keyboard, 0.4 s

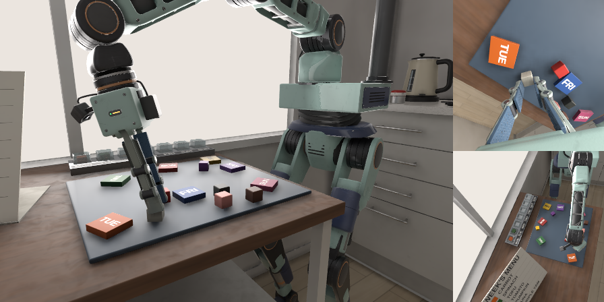R -123 184 446, 25 97 1, -4 0 100, 25. Base. Camera 235, 0 23 97, 100 0 0

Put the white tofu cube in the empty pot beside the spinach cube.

> r3 x25
